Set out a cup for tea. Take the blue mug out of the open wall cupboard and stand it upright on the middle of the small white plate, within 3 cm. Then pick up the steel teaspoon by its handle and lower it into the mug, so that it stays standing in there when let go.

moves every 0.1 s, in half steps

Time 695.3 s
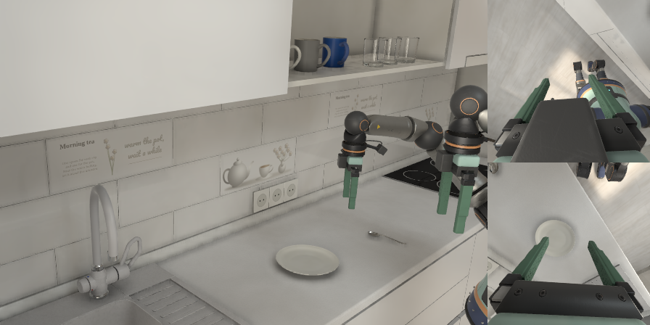C518 R585642601500600500499500400080e648597631 L608605485500600501501499600080e668579462

hold
R500494500 L500494500
R500480500e500482500 L500480500e500482500
R500464500e500464500 L500464500e500464500
R500454500e500456500 L500454500e500456500
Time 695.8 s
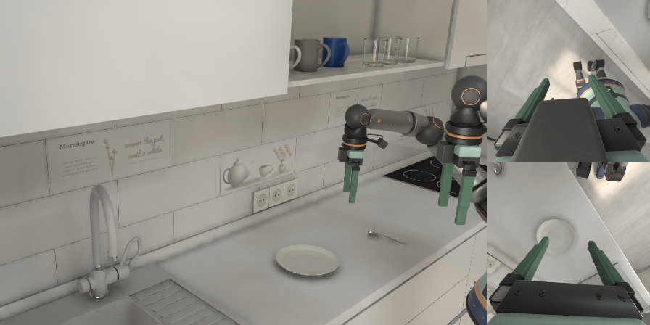C518 R585637601500600500499500400080e648593631 L608599485500600501501499600080e667575462

R500456500e499458498 L500456500e498458501
R500464500e500460500 L500464500e502460499
R500478500e502470504 L500476500e505468496
hold
hold
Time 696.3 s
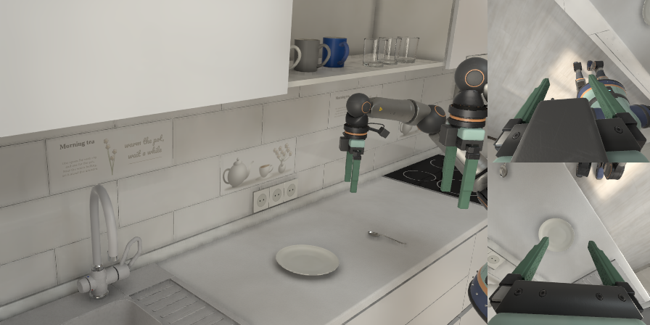C518 R585630601500600500499500400080e648584631 L609593485500600501501499600080e668566462

hold
hold
hold
R500492491490502502500
R503484481478506505500
R504472470464510508500
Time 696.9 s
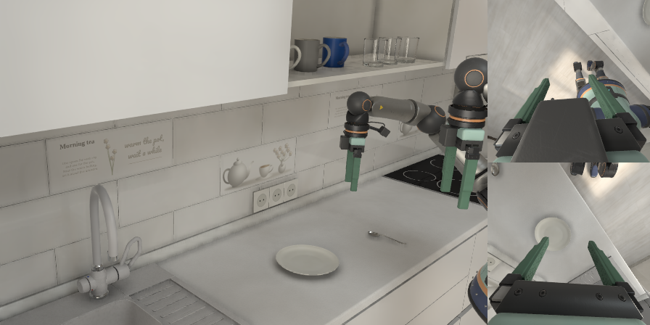C518 R585628599498600492497492400080e649585634 L608593485500600501501499600080e668567462

R505460458450514511500
R505446454440516512500
R507434453435516512500e535522559
R507424457434516510500e535524554
R509414461434514510500e532532551
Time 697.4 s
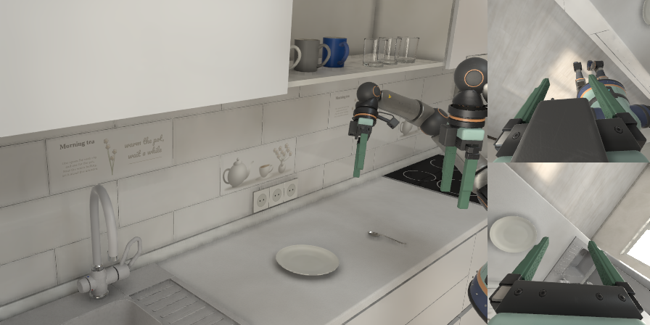C518 R586615588484584448488446416080e657591648 L608593485500600501501499600080e668566462

R508406468433512508500e530538548
R509402476433512506500e529538544
R511396486433510506500e527540540
R515390493433508506500e525540537
R514388502433508506500e521540532
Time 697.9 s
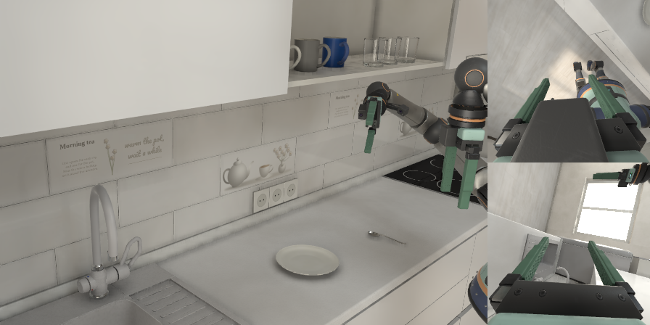C518 R589588582471536411487407466080e665601659 L608593485500600501501499600080e668566462

R516386510435508507500e519540529
R517384523433506506500e518540525
R517384534433506506500e516538521 L500500500
R514390546434510505500e517536519
R508396558436516505500
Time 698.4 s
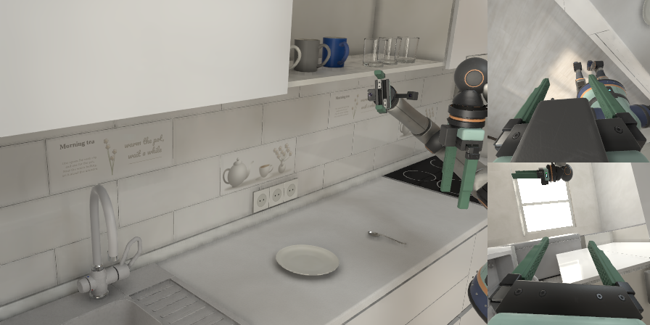C518 R593557588464476410493404529080e670611666 L608593485500600501501499600080e668566462

R500404568438524499500
R489418577441530491500
R481438583447536484500
R475452590453540478500
R476462597455542474500e517492503
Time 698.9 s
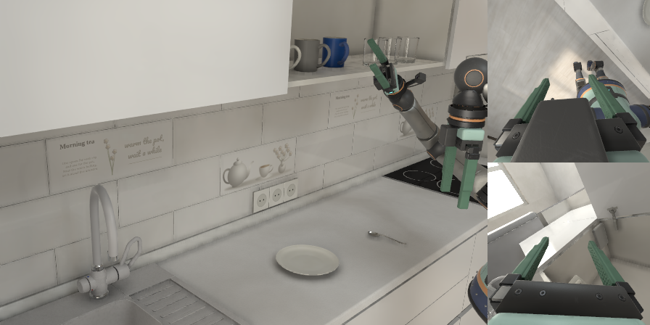C518 R591534610437438453505436577080e674616668 L608593485500600501501499600080e668567462

R481472599455544472500e511486500
R484486600456544470500
R490492603456544470500
R497500605456544471500
R506506605456546471500
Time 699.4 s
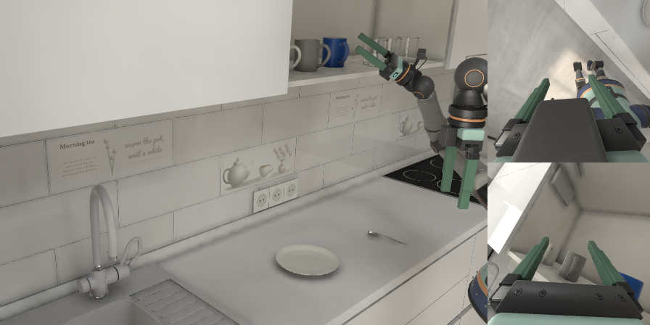C518 R588529638414450509528468591080e675611667 L608593485500600501501499600080e668567462

R514512603457546473500
R520518603455548474500
R526524600455548474500
R528526595458546475500
R526528591461544478500e489456472
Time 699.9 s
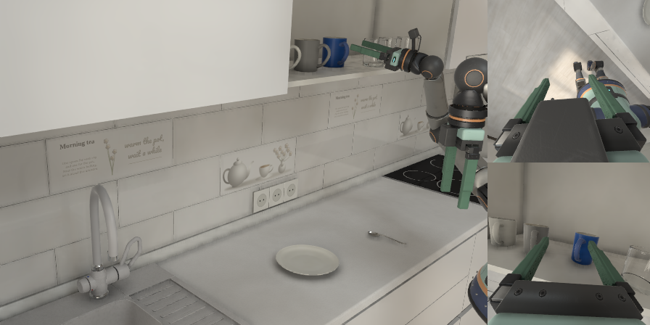C518 R594534665421485559560494579080e671600661 L608593485500600501501499600080e668567462

R520528583467540480500
R509520564476528487500
R498512540488516492500
R496506520
R499500507500502500500
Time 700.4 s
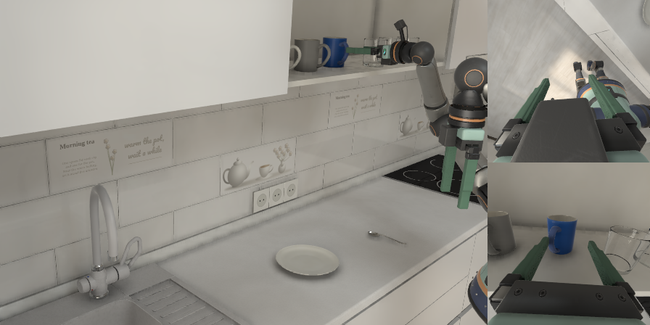C518 R596539680435505576576500565080e669594657 L608593485500600501501499600080e668567462

R501500502
hold
R498500501
R490500502
R479500507
R464502516
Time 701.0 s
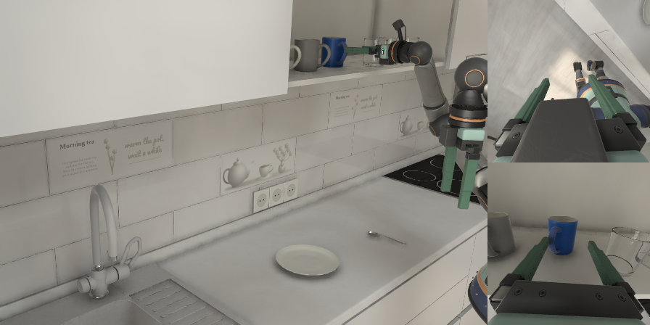C518 R594539680435505576576500565080e668594657 L608593485500600501501499600080e668567462

R452502524497500499500
R449502532
R455504536
R464504536
R472502530
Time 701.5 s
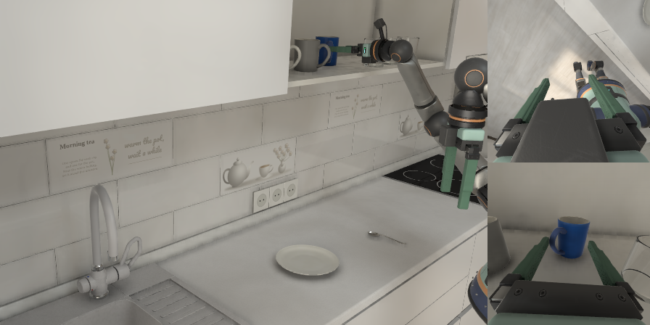C518 R582540689435506576576500565080e662593653 L608593485500600501501499600080e668567462

R480500524
R485502520
R489502514
R491500509
hold
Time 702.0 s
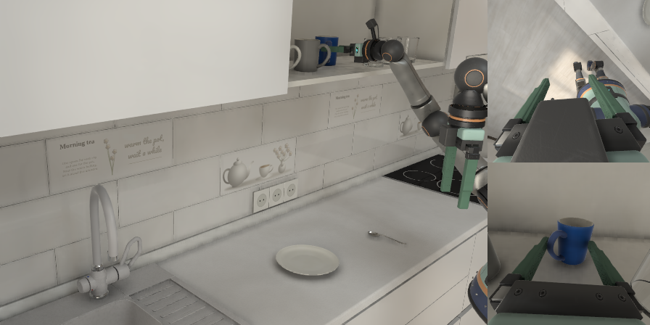C518 R578540694435506576576500565080e660593651 L608593485500600501501499600080e668567462

hold
R502500499
hold
hold
R500500500e504496505 L500496500
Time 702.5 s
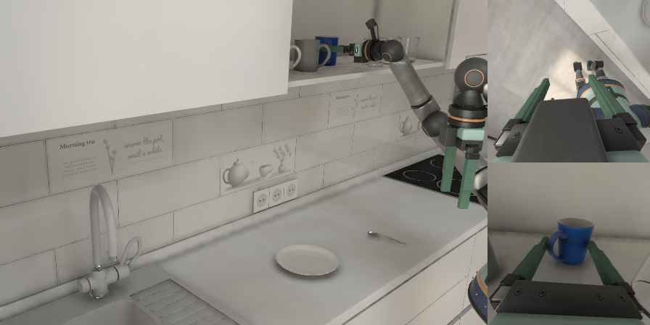C518 R578540694435506576576500565080e660593651 L608593485500600501501499600080e668567462

Re507496510 L500490500e502488499
R500502500e507494515 L500482500e502480499
Re508494518 L500476500e500476500
Re509492520 L500470500e499470498
Re510490522 L500466500e499464498
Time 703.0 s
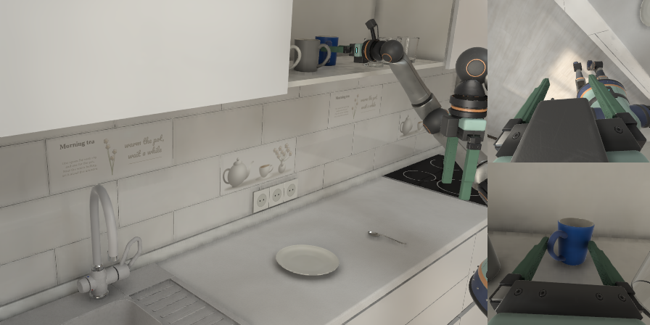C518 R578540694435506576576500565080e662591655 L608587485500600501501499600080e668561462

Re510488522 L500462500e502460499
Re512486521 L500462500e500460500
Re513484518 L500460500e500460500
Re510486517 L500462500e500462500
R500500500e509486516 L500466500e500464500
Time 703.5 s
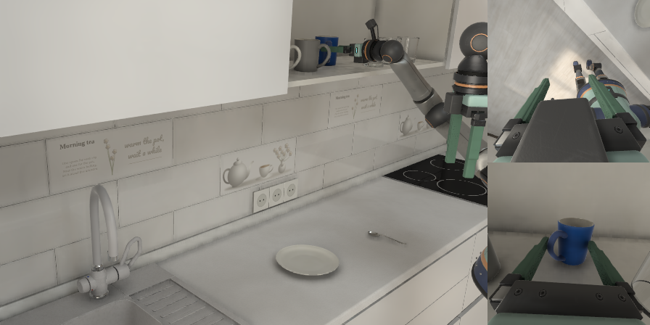C518 R578540693435506576576500565080e665587661 L608577485500600501501499600080e668550462

Re509486511 L500470500e500468500
Re507488510 L500474500e500474500
R500500500e505490506 L500480500e500480500
R498498501e502494504 L500488500e500488500
Re500496500 Le500494500
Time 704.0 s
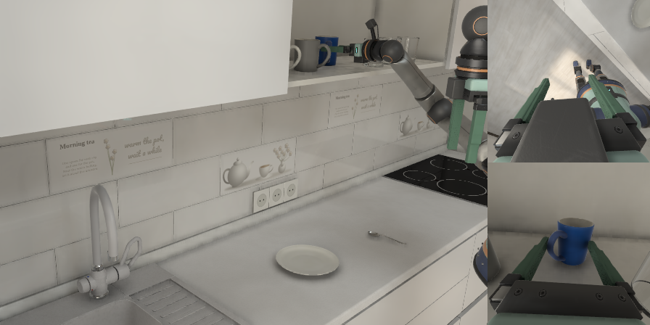C518 R578540694435506576576500565080e667584663 L608570485500600501501499600080e668544462

hold
hold
R509498491 L500498500
R518498481500502500500
R524496471497508499500
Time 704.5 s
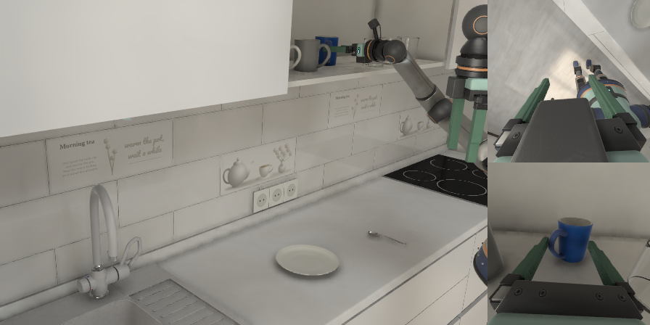C518 R581540691436506577577500564080e668584663 L608570485500600501501499600080e668544462

R525492469495516498500
R513488475494524496500
R502486484491530495500
R492484493490532493500
R488486497490532493500
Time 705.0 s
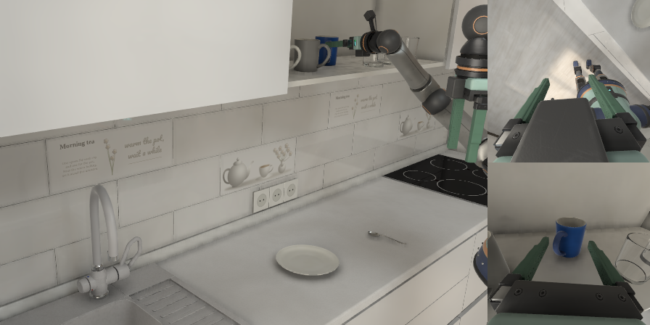C518 R582536686457514589590501543080e659575654 L608570485500600501501499600080e668544462

R489490500494524496500
R494494501497514497500
R499496503497506499500
R501498502500502500500
hold
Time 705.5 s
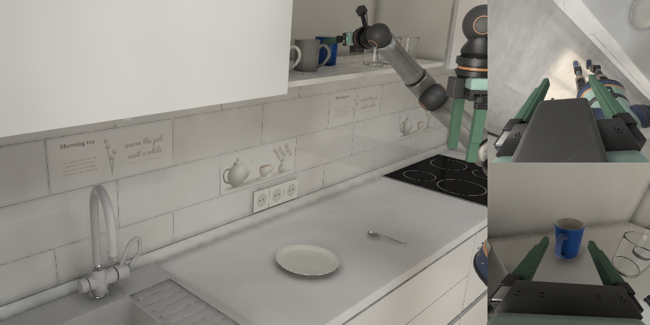C518 R581535686467517593594500534080e653570646 L608570485500600501501499600080e668544462

hold
R495502513
R490506526500502500500
R486510542500504500500
R480512553500504500500
